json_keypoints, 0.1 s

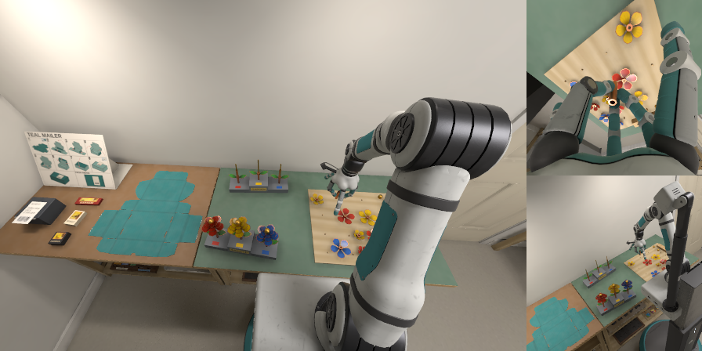R 534 -102 184, 0 -1 -100, 6 -100 1, 8, tips 0 -12 146, 94 -31 143, 7 9 146, -7 10 146, -94 -31 143. Base. Camera 20 191 894, 64 4 -76, 7 -100 0
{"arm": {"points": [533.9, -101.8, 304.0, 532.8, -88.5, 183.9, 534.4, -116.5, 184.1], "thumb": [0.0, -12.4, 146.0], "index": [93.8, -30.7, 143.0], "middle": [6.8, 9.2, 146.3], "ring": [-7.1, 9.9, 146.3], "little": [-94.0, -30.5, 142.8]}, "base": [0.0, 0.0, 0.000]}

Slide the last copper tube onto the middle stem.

{"arm": {"points": [554.8, -53.6, 321.1, 554.0, -43.4, 201.2, 555.2, -63.3, 201.1], "thumb": [0.0, -7.5, 143.4], "index": [93.4, -30.7, 143.2], "middle": [4.3, 5.1, 144.2], "ring": [-4.5, 6.6, 144.0], "little": [-93.6, -30.3, 143.0]}}
